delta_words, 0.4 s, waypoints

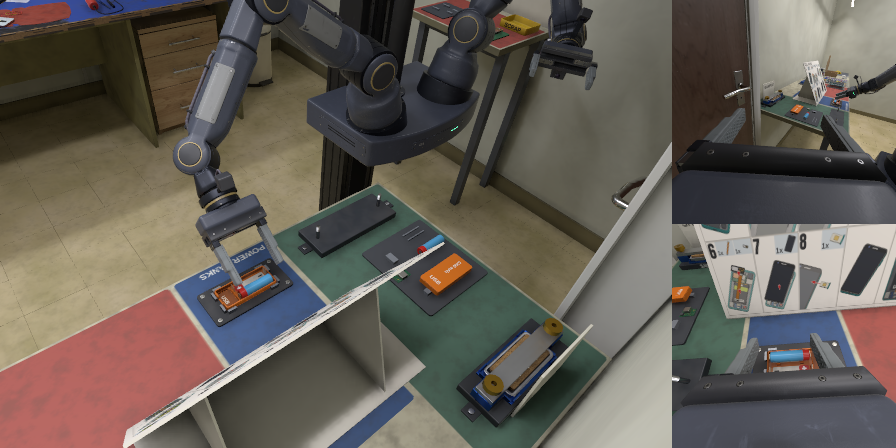R -94 629 534, 53 56 -64, -77 0 -64, 74. L 540 444 979, -39 7 -92, -92 0 39, 110. Camera 690, 5 69 72, 100 -7 0

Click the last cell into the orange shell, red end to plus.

R right 144 up 14 away 57 tipaway 1 tipleft 1 open 5 L right 0 tipaway 0
